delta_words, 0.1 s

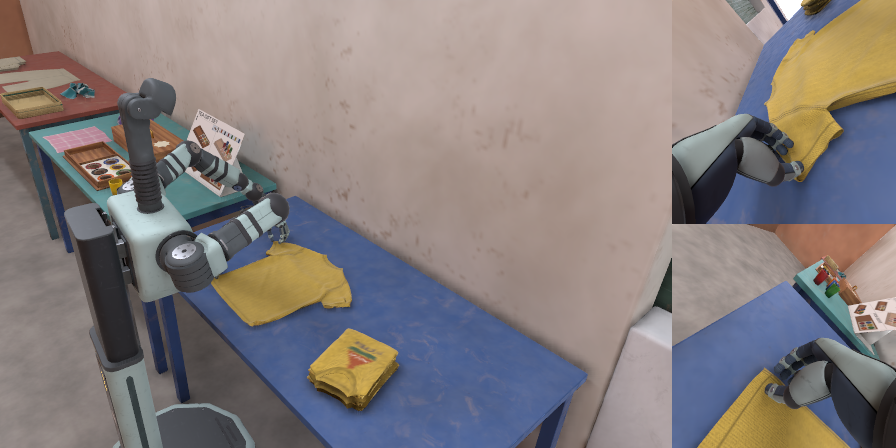R -402 1119 1544, -7 99 -10, -59 4 81, 16, tips 13 25 104, 17 54 105, 3 54 105, -11 54 102. L -210 1121 1771, 0 99 -13, -93 4 37, 20, tips 13 -23 104, 18 -56 105, 3 -56 105, -10 -56 102. Base. Camera 1151, 1 51 86, 100 -2 0

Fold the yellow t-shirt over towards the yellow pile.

R right 1 down 15 away 2 tipaway 0 open 1t500501500i500500500m500500499r500500500 L left 1 down 15 tipaway 0 close 1t500501500i500500500m500501500r500500500 B500500500
